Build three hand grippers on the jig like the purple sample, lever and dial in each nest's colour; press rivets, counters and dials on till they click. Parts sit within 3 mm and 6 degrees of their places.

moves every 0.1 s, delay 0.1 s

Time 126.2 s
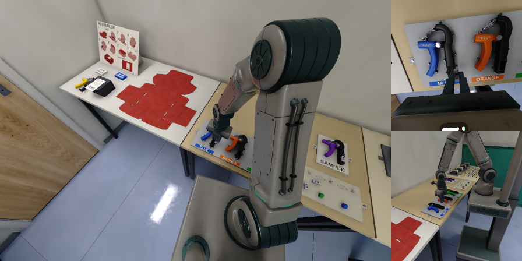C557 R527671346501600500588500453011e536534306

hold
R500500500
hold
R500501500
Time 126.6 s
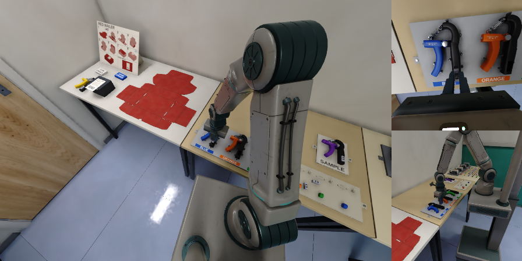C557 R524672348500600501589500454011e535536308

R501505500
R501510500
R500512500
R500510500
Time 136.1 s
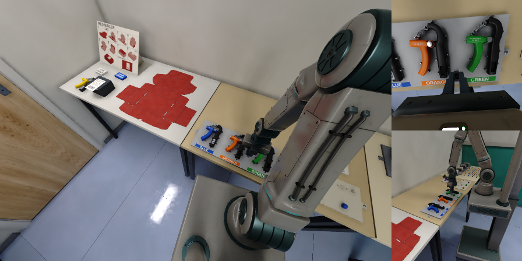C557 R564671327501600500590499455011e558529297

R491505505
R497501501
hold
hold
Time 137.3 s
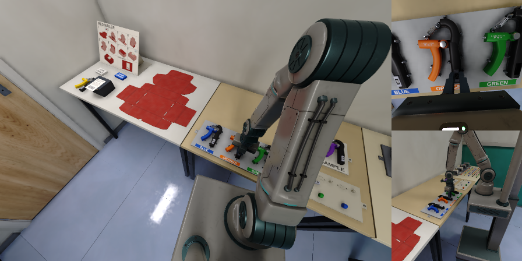C557 R558678331500600500588500453011e555535307

hold
hold
R500505500
R500508500
R500511500
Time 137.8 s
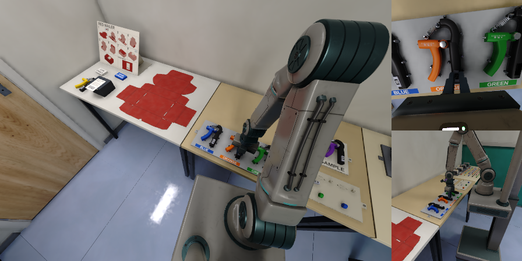C557 R558679331500600501588500453011e555535308

R500513500
hold
R500513500499500500500
R500509500
R500505500
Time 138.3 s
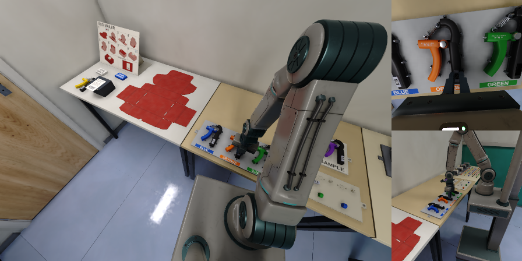C557 R558679332500600501588500453011e555535309

R500503500
R500501500
hold
hold
R500501500500500500510
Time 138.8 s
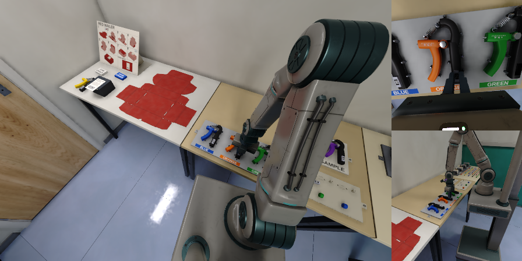C557 R558678331500600500588500453011e555535307

R500501500500500500507
R500501500
hold
hold
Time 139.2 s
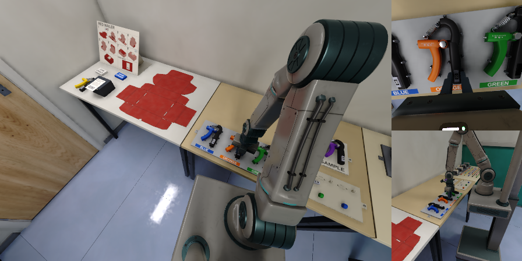C557 R558679331500600500588500453018e555535308

hold
R500491500
R503483499500502500514
R520480492500509500500e513486474
R539483484500518500500
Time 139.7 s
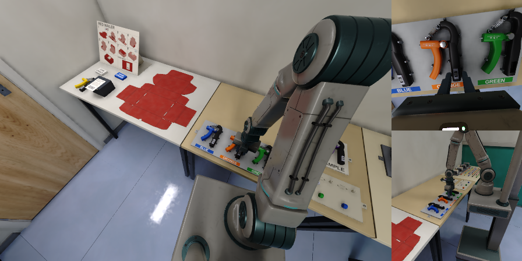C557 R559674331500600500587500451032e555533304

R554490478500525500500
R559496475500528500500
R562500474500529500500
R563500475500530500500
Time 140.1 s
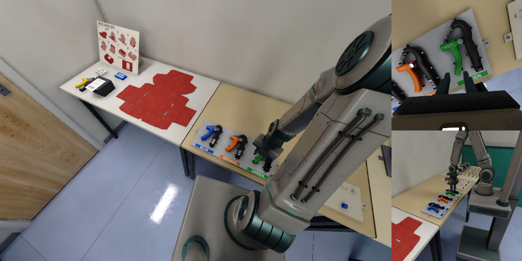C557 R581670321500600500564500423032e566529294

R563500474500530500500
R563500474499529499500
R563500474499529499500
R562500475500529499500
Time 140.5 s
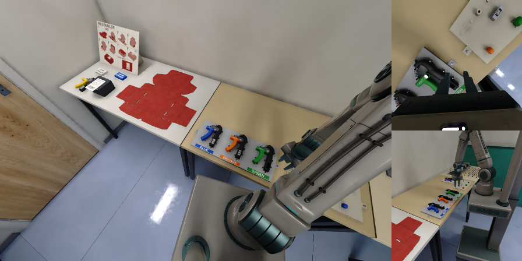C557 R608670311500600500526500403032e579531289

R562500475500529500500
R562501475500529500500
R559503476500528499500
R552507479500524499500
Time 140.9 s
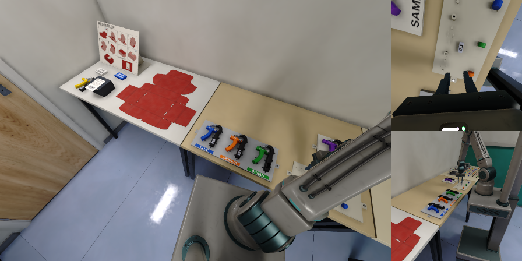C557 R634671300499600500483500401032e591535285

R533512487500515499500
R515516494500507499500
R503511499
hold
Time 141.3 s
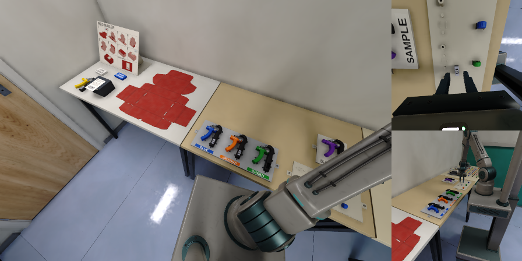C557 R646676295500600500464500407032e600542286

hold
hold
hold
R500506500500500500489
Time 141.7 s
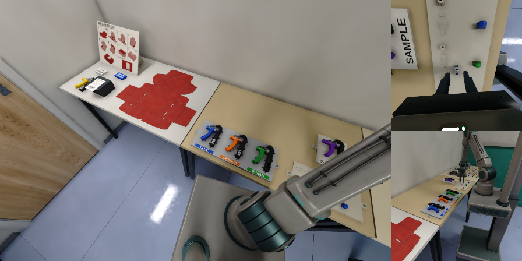C557 R646676295500600500464500407032e601542286

R499512500
R499515500
R499514500
R499510500
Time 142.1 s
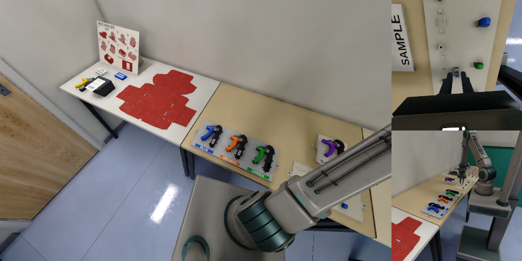C557 R646681295500600500464500407021e603545287

R500506500
hold
hold
R500500500501500501479
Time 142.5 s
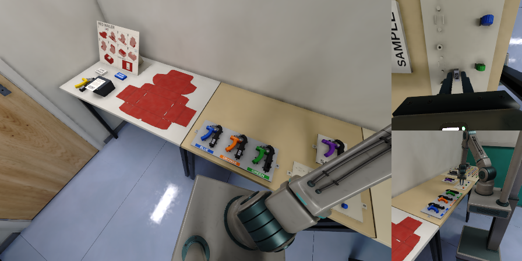C557 R646683295500600500464500407021e605547287

hold
R500500500500500500500
hold
hold
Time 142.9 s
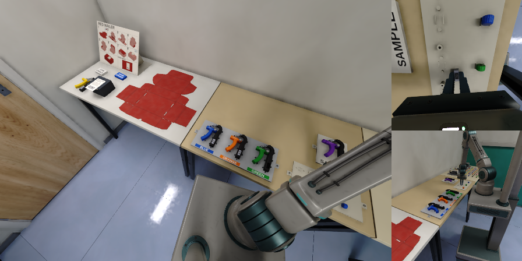C557 R646683296500600501464501407011e606547287

hold
R500492500
R498483501500498500500
R487472504500490500500
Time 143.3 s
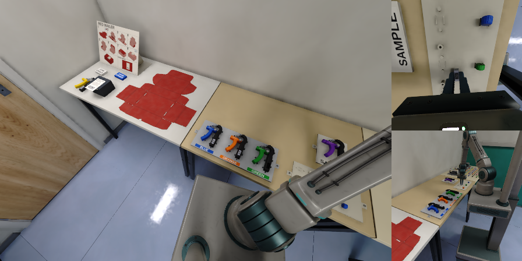C557 R646681296500600501464501407011e605546287

R474468508500481500500
R460477514500470500500
R449490517499461500500
R445498519499457501500
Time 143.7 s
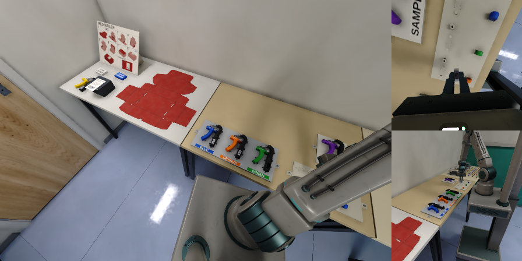C557 R634670300500600501497501400011e594536284

R444500519500457501500
R444500518500457501500
R444500518500457500500
R447501518500459500500
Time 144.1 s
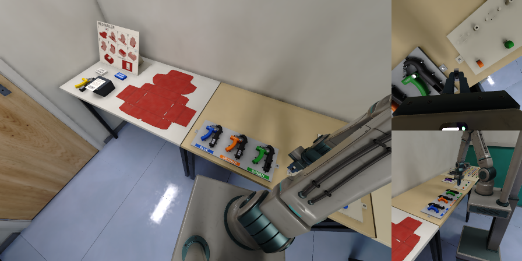C557 R610670307500600500557500418011e584531284

R452502516500464500500
R467504512500474501500
R480506507499485501500
R492505503500494500500
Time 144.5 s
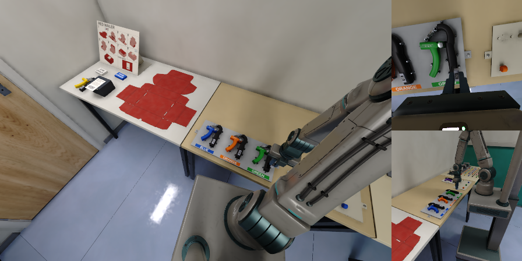C557 R593671313500600500588500452011e577530288

R498502501500498500500
hold
hold
R501505500500501500500
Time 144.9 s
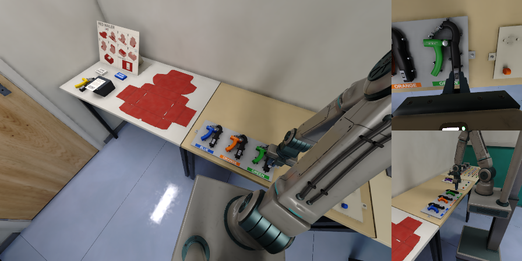C557 R591672314500600500590500455011e576530290

R501510500
R501512500500501500500
R501510500
R500508500
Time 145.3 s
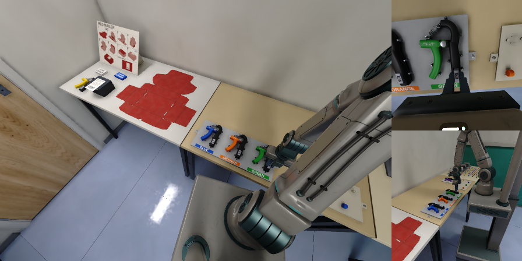C557 R591676314500600500589500454011e578532293

R500507500
hold
hold
hold
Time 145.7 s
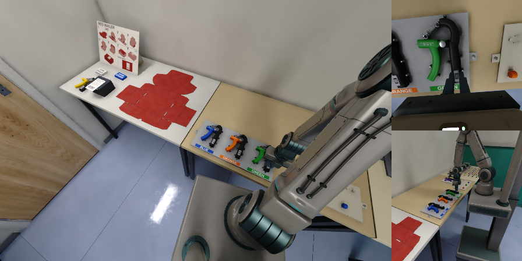C557 R592678314500600500589500454011e580534295

R500505500
R500508500
R500511500
R500513500
R500513500
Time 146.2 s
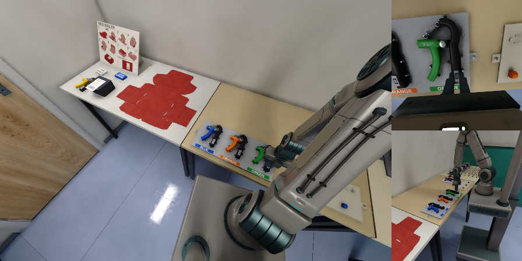C557 R592679314500600500589500454011e580535296

hold
R500509500
R500505500
R500502500
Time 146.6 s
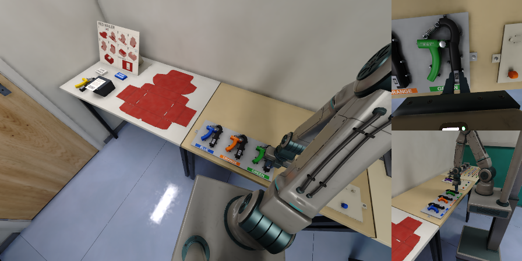C557 R592678314500600500589500454011e580535296

R500501500
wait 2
R500500500500500500510
R500500500500500500507
R500501500
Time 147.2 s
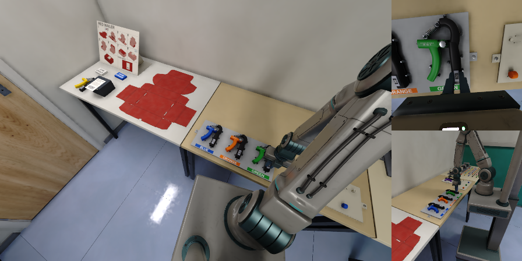C557 R591678314500600500589500454021e580534295

hold
hold
hold
R500492500
R503483498500503500514
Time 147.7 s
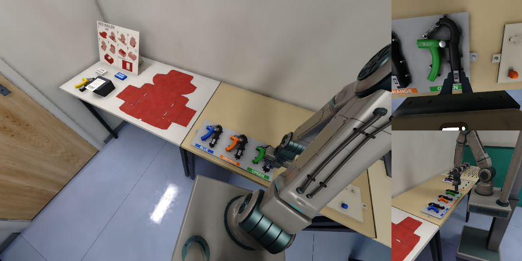C557 R591678314500600500589500454018e580534295

R517480489500515500500
R533483479500529500500
R546490471500539500500
R551496468500543500500
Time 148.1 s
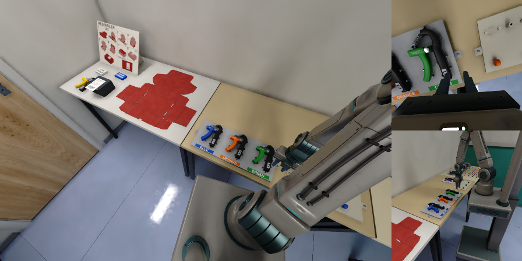C557 R601671308500600500572500431032e579530286

R552500466500545500500
R553500466500546500500e523507487
R553500466500546499500e523508489
R552501467499545499500
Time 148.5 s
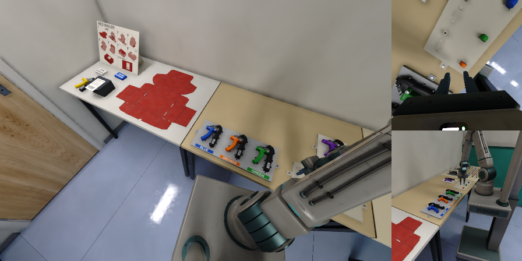C557 R623670294499600500514500401032e587531280

R549505469499542499500
R544510473500537499500
R528516482500524499500
R511518492
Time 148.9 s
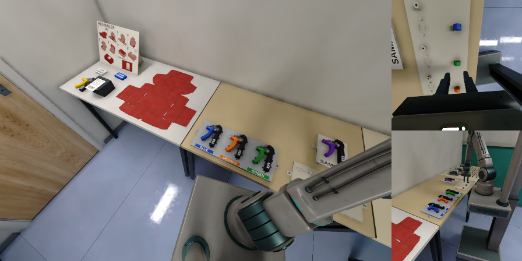C557 R643673282500600500458500409032e598537278

R501512500500501500500
hold
hold
hold
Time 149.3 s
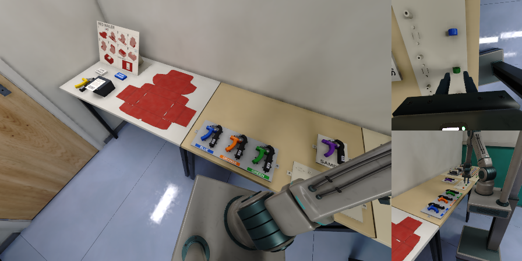C557 R644677281500600500454500411032e603541278

R499506500500500500497
R499512500
R500515499
R501513500
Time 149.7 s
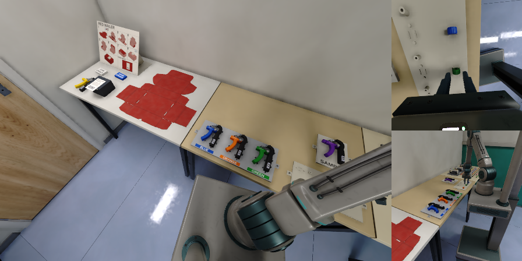C557 R643681281499600500454500411029e605542279

R500509500
R500505500
R500502500
hold
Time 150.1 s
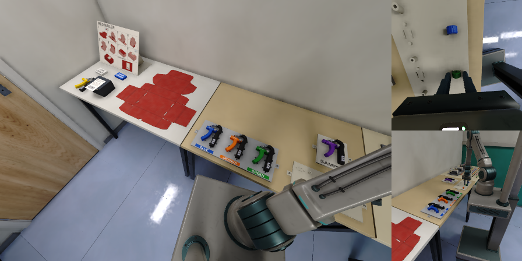C557 R644684281500600500454500411029e608545279

R500500500500500500471
hold
hold
hold
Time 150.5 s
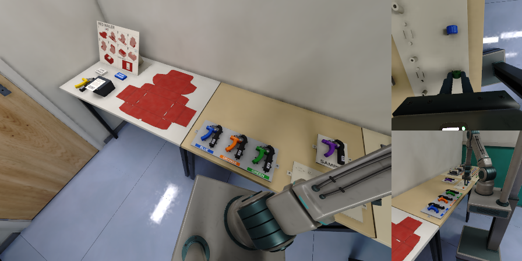C557 R644684281500600500454500411019e608545279

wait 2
R499491500
R497481502
R488470512501501499500
R477466523
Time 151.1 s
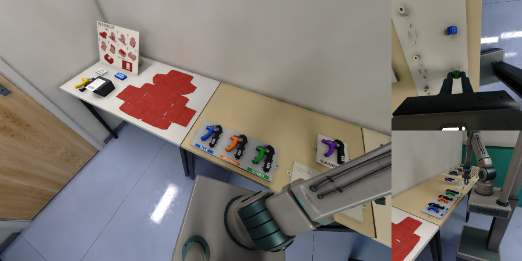C557 R643679282500600500454500411019e605542279

R465475535500501500500
R455489544500502501500
R451498548
R450500548500502500500
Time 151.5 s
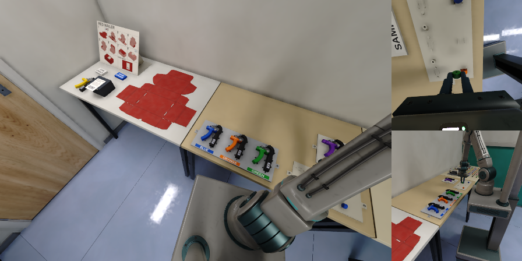C557 R627670297500600501452501412019e589534284

R450500548500502500500
R451500548500502500500
R450500548
R450500548501501500500
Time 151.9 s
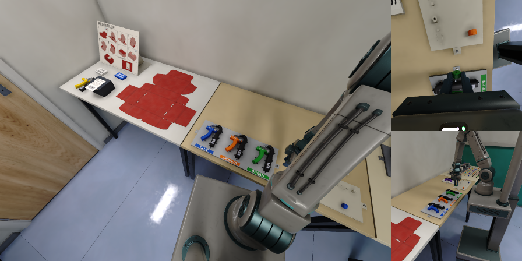C557 R606670317500600500450500414019e575533295

R450500549501502500500
R451501548
R456508543500501500500e474510522
R464517535500501500500
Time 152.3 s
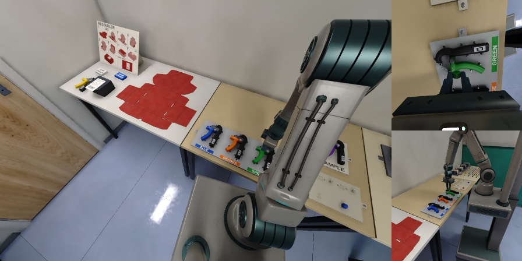C557 R585671337500600500448500415019e559534305

R480522521
R493521508
R500512501
R501504500
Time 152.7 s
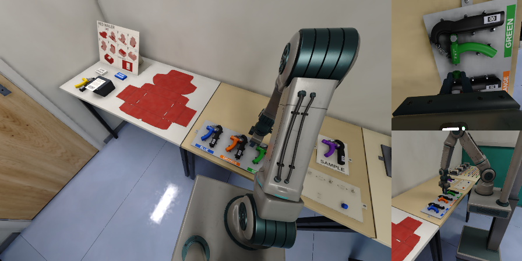C557 R577679344500600500447500415019e555540314

hold
hold
R502505498
R503509497500501500500
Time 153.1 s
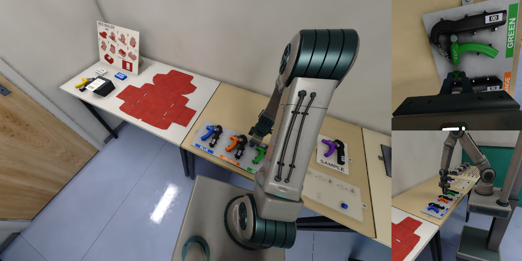C557 R577680345500600500447500415019e556541315

R504509496
R506505496
R507502495
R506501496
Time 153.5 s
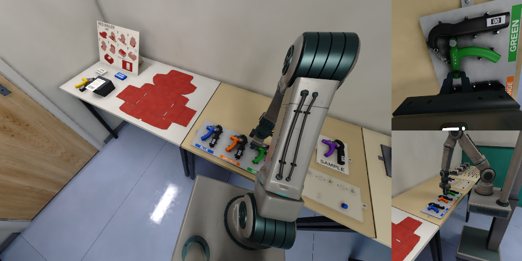C557 R579683343500600500446500416019e559542316

R504501497
hold
hold
hold
R503501498
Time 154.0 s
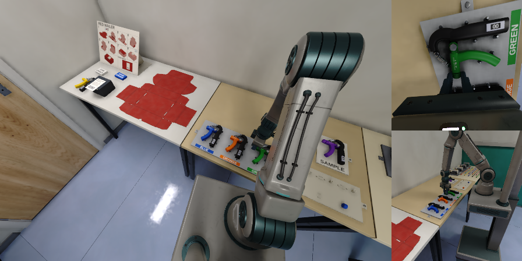C557 R580683342500600500446500416019e560542316

R506500496
R506500496
R506501495
R507501495
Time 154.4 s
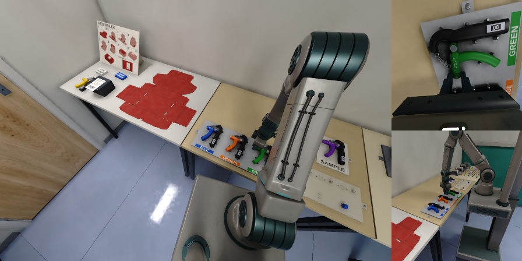C557 R581683342500600501447500415019e562542315

hold
R504501497
R502501499
R501501500
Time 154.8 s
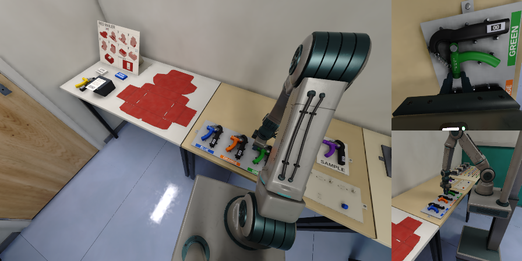C557 R581683342500600501446500416019e562542315

R500501500
R500500500
R499500500
hold
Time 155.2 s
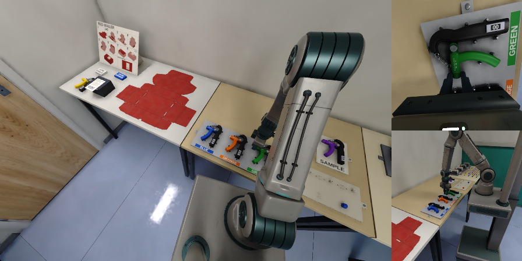C557 R581683342500600500446500416019e560542316

hold
hold
R499500500500500501510
R499500500500500501507
hold
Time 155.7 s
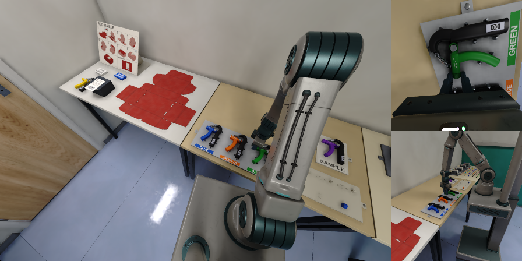C557 R580683342500600500446500416019e560542316

R500501500500500500500
hold
hold
R501500500
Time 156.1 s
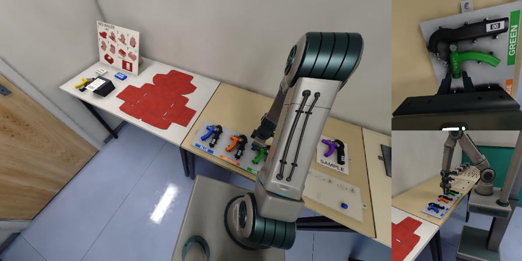C557 R580683342500600500446500416026e560542316

hold
hold
hold
R500490500
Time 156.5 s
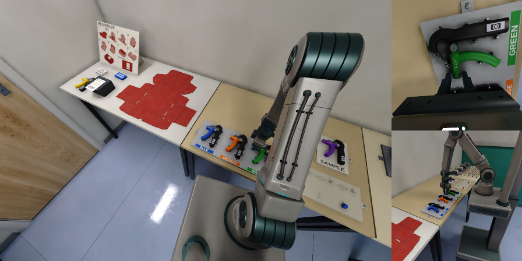C557 R581683342500600500446500416026e560543316

R501480498500500500505
R510471487
R522470473500499500500
R534479460500498500500
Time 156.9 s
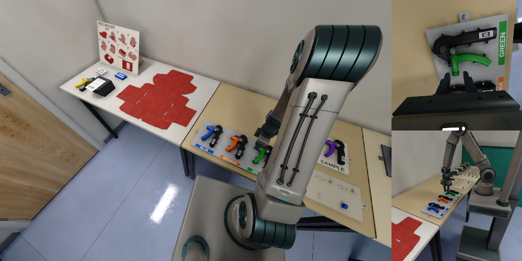C557 R584674338500600500447500415031e559538310

R541492451500497500500
R544499447499497500500
R544500446499497501500
R543500446
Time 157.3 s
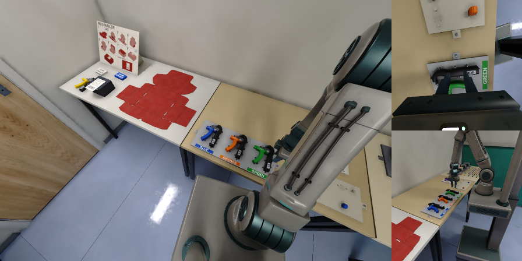C557 R601670318500600500450500413031e569532298

R544501447500498500500
R541505450499497499500
R536510456499497499500
R523516472
